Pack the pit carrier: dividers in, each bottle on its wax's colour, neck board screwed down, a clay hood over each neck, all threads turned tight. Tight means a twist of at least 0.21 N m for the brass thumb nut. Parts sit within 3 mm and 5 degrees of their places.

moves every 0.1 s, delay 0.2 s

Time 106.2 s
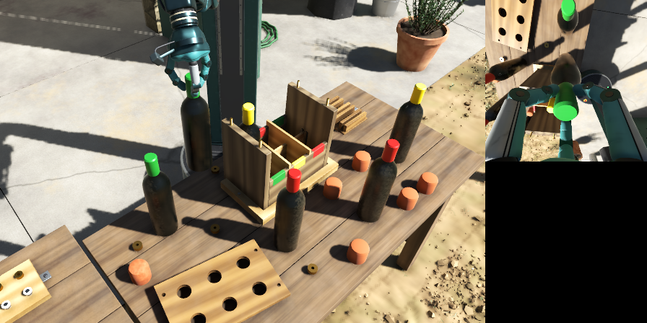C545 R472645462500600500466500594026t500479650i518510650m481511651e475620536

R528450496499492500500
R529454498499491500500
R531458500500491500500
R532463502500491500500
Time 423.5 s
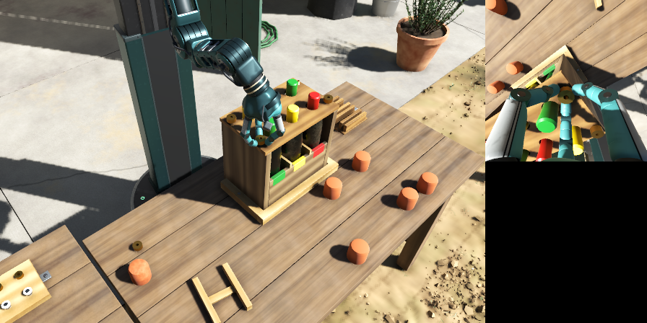C545 R513685454500600500403500526026t500478651i518510652m482510652e466647513

R501500499500460499500i498499499m502499499
R501500500500480500500t500503499i492496497m507496497
R500499500500513500500t500508496i487493494m512493494
R500499500500541500500t500507497i489494495m511494495
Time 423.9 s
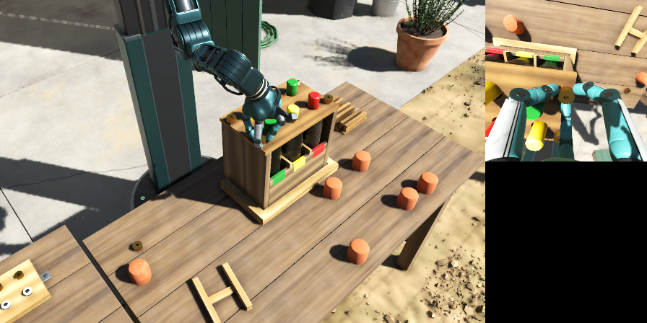C545 R513686454500600500408500461026t500478652i518511652m482510652e468642505

R500499501500554500500t500504499i492495497m509495496
R500499501500554500500t500503499i494496497m507496497
R500499501500541500500t500501499i498499499m502499499
R501499500499521500500t500500499i500500499m499500500
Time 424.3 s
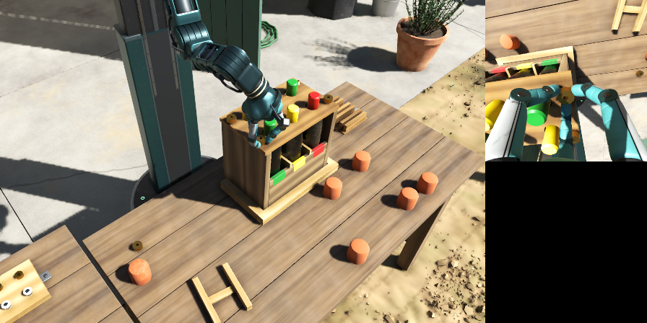C545 R513685454500600500401500516022t500480651i516510651m483510651e465647513

R500499500499489500500t500499500i501500500
R500499501499460500500
R500500500500446500500
R500500499500446500500t500499502i502501501m500500501
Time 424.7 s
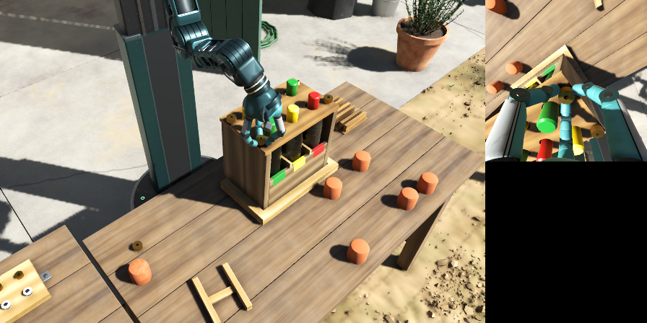C545 R513685454500600500403500526025t500479651i518510652m482510652e465647513

R501500499500460499500t500499501i498499500m502499500
R501500500500480500500t500504499i493496497m507496497
R500500500501512500500t500509496i487492494m513493494
R500499500500541500500t500509496i487493493m513492493
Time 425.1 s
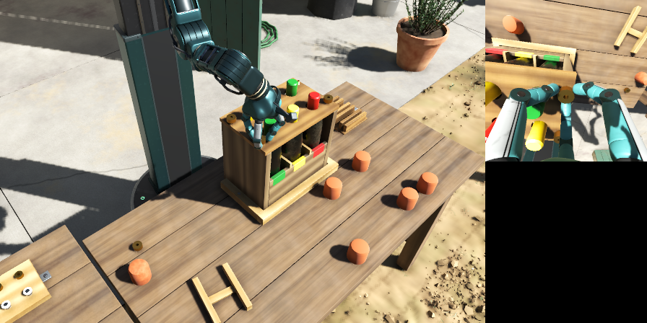C545 R513685454500600500408500461026t500478652i518511652m482510652e468642505

R499499500500555500500t500504499i492496497m509495496
R500499501500554500500t500503499i494497498m507496497
R500499501500540499500t500501499i498499499m502499499
R500499500499520500500t500500499i500500499m499500500
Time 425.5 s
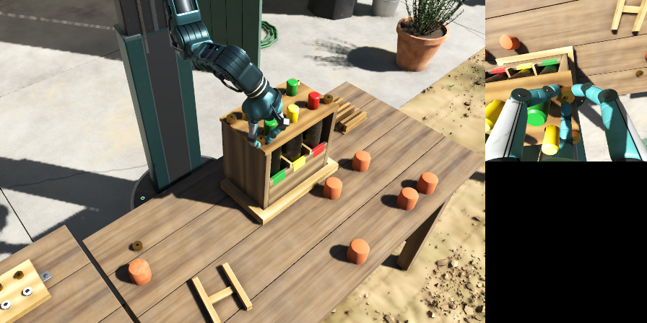C545 R513686454500600500401500517022t500480651i516509652m483510652e465647514

R500499500499488500500t500499500i501500500m499501500
R500500501500460501500t500498500i501501500m499501500
R500500500500446500500t500499500
R500500499500446500500t500498501
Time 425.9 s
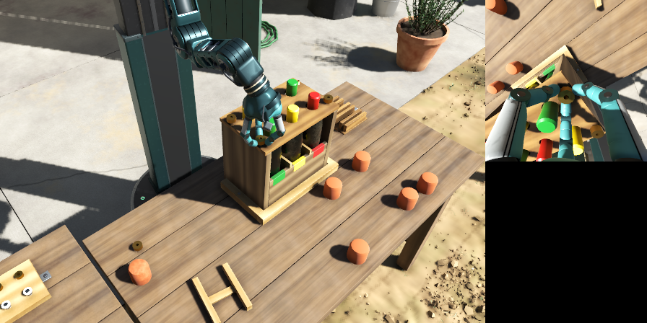C545 R513685454500600500403500526025t500479651i518510652m482511652e465647513

R500500499500460499500t500502500i495497498m505497498
R501500500500480500500t500507498i490494495m510494495
R500500500500512500500t500510496i487492493m514492493
R500499500500541500500
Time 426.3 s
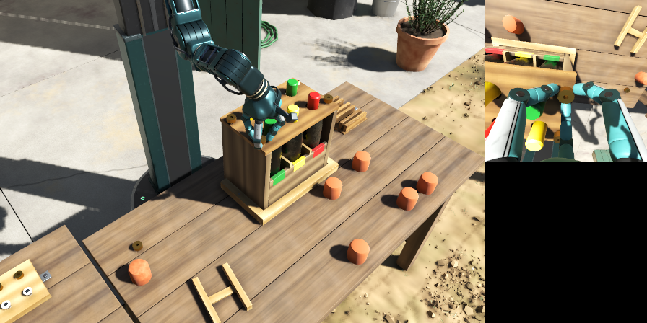C545 R512686454500600500408500461025t500478652i517510651m483510652e468642505

R500499501500555500500t500505498i491495496m511494495
R500499501500554500500t500503499i495497498m506496497
R500499500500540499500t500501499i498499499m502499499
R501499500499520499500t500499500i500500499m499500500
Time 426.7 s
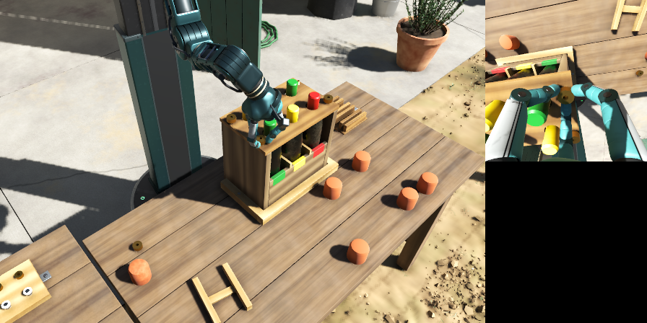C545 R512686454499600500401499517022t500480651i516509651m483510651e465647514

R500499501499488500500i501500500m499501500
R500499501500460501500t500499500
R500500499500446501500
R500500499500446500500t500498501i502501501m500500501
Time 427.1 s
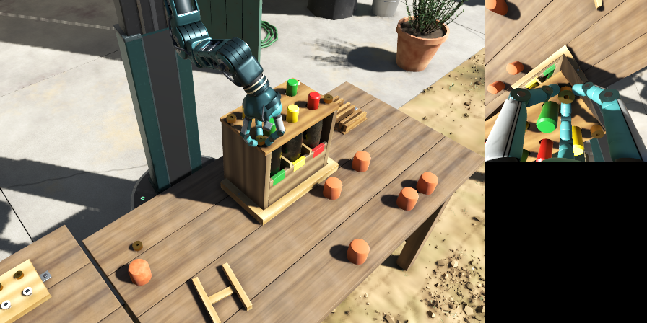C545 R512685454500600500403500526025t500478651i518511651m482510652e465647513

R501500499500460499500t500501500i497498499m503498499
R501500500501480499500t500506498i492495496m508495496
R500500500501512500500t500510496i487492494m513493494
R500499500500541501500t500507497i491495495m510494495
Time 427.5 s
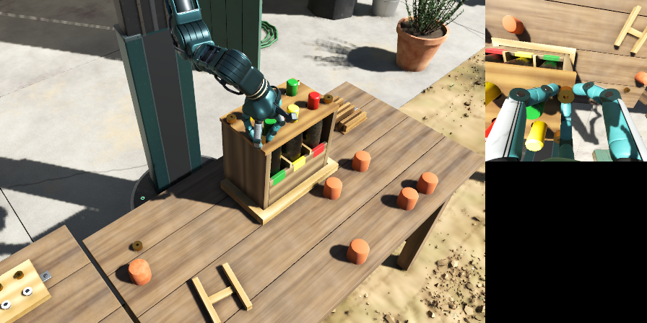C545 R513685454500600500408500461025t500478652i518510652m482510652e468642505

R500499501500555500500t500504499i494496498m508495497
R500499501499554499500t500503499i495497498m506497497
R500499501499540499500t500501499i498499499m502499499
R500499501500520500500t500500499i500500499m499500500
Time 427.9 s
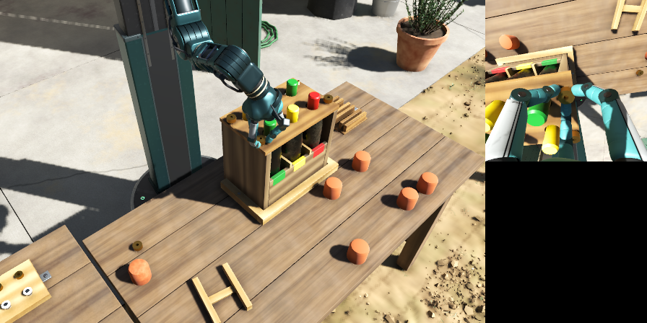C545 R513685454500600501401500517022t500480651i517510651m483510651e465648514

R500499500500488501500t500499500m499501500
R500500500500460501500
R500500500500446500500i499500500
R500500500500446499500t500500502i503502502m499501501
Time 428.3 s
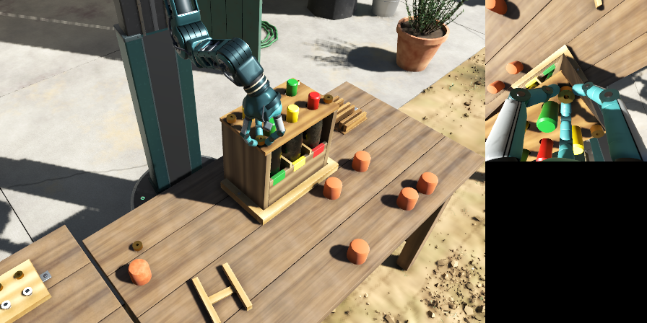C545 R513685454499600500403499526025t500479651i518510651m482511652e466647513

R500499499500462499500t500500501i499500500m502499499
R501500499500480500500t500504498i494496497m507496497
R501500500500492500500t500510496i486492494m514492494
Rt500507497i492495497m509495496
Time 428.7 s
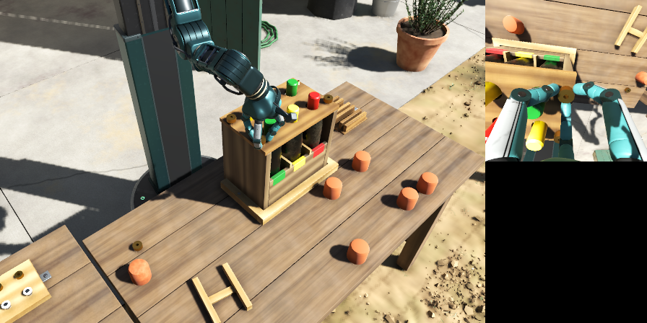C545 R512685454500600500407500463026t500478653i519511652m482511652e468642505

Rt500505498m509495496
hold
R500500500500504500500i494497497
R500500501500521500500t500504498
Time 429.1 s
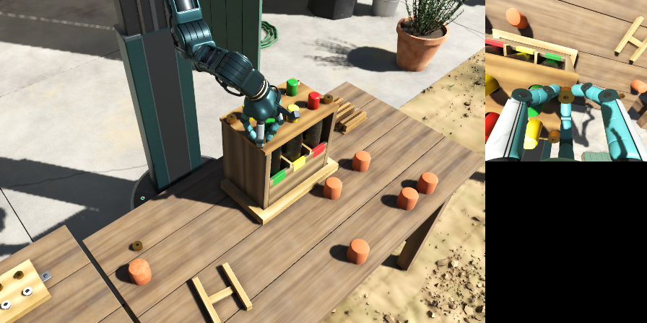C545 R513685454500600500409500459022t500480651i516509651m483510651e468642505

R500500501500540500500m508495497
R500500501500552500500
R500500501500553500500t500504499i495497498m507496497
R500500501500540500500t500501499i498499499m502499499
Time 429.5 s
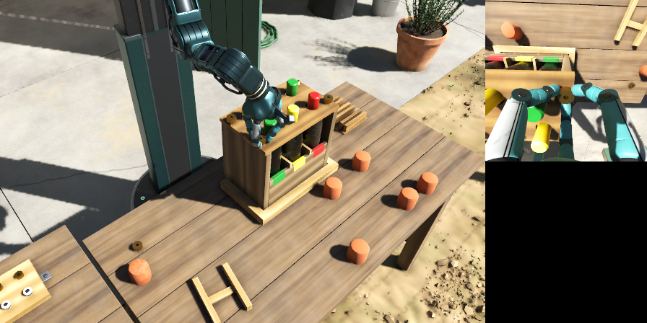C545 R513685454500600500400500496022t500480651i516509651m483510652e466646511

R500500500500521500500t500499500i501500500m499500500
R500501500500488500500m499501500
R500501501500460500500t500499500i501501500m499501500
R500500500500446500500
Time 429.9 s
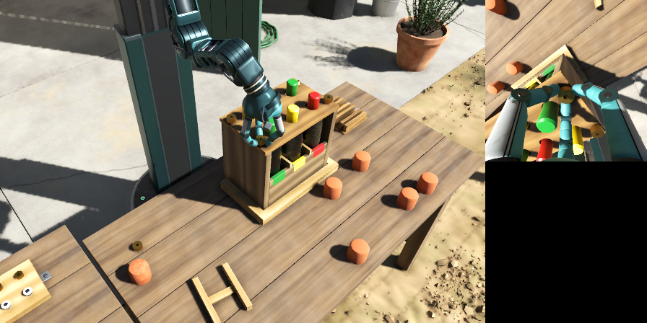C545 R513685454500600500409500541025t500479652i517510651m482510652e465648515

R500500499500446500500t500501501i502501501m501500501
R501500499500460499500t500501500i498499499m503498499
R501500500500480499500t500505498i492496497m508495496
R500500500500512500500t500508496i489493495m511494494
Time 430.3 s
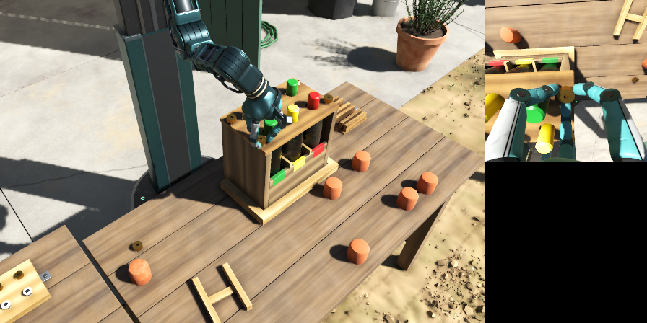C545 R513686454500600500405500469027t500478652i519511652m482511652e467643506

R499499500500540501500t500503498i495497498m506496497
R499499500500554500500t500504499i494497498m507496497
R500499500500555500500t500503499i495497498m506496497
R500499500500541499500t500502499i498499499m502499499
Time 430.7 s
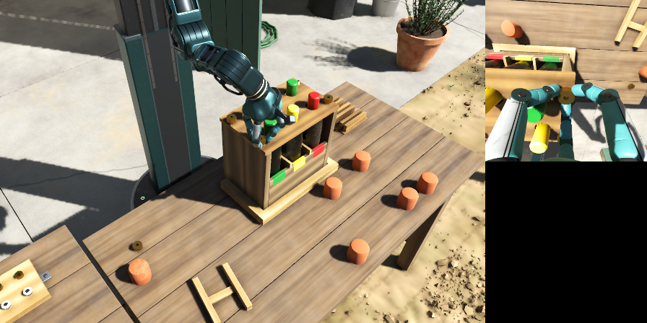C545 R513686454499600500400499496023t500480651i517510651m483510651e466646511

R500499501499520499500t500500499i500500499m499500500
R500499501499488500500t500499500i501501500m499501500
R500499501500460501500t500499500
R500500499500446501500
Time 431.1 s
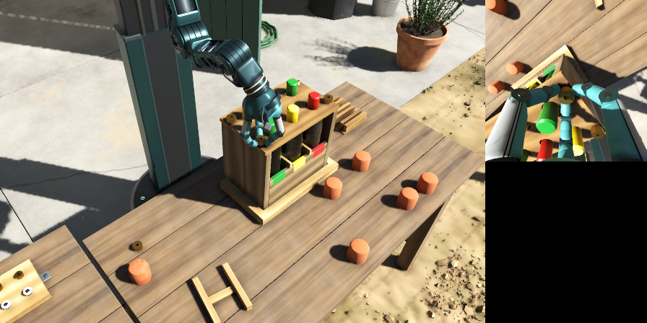C545 R513686454501600500408501540025t500479651i518510651m482510652e465648515

R500500499500446500500t500500501i502501501m501500501
R500500499500460499500i499499500m502499500
R500499500500480499500t500504498i493496497m507496497
R500500500500512500500t500508496i488493495m511493494
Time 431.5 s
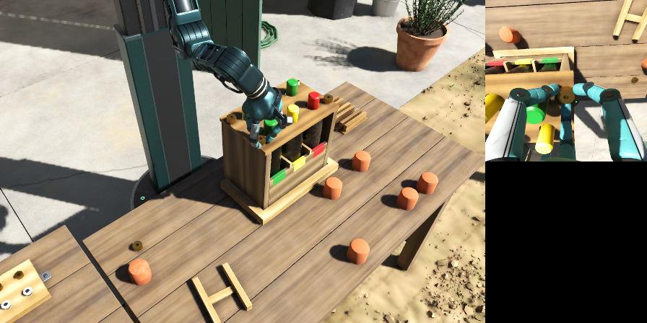C545 R513686454500600500405500469027t500478652i519511652m482511652e467643506

R500500500500541500500t500505498i494497498m507496497
R500499501500555500500i495497498m508496497
R500499501500554500500m506496497
R500499500500540499500t500502499i498499499m502499499
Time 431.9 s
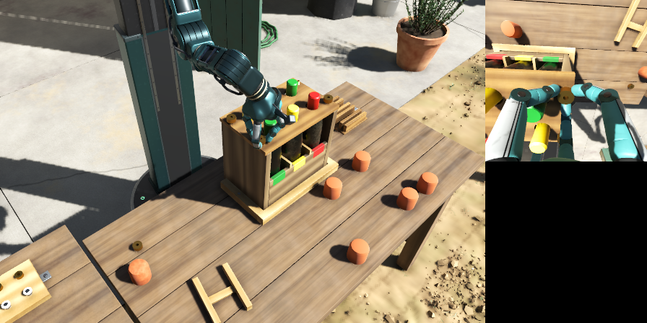C545 R513686454500600500400500497023t500480651i517510651m483510652e466646511

R501499500500520499500t500500499i500500499m499500500
R500500500500488500500t500499500i501500500m499501500
R500500501499460501500t500499500
R500500500499446501500
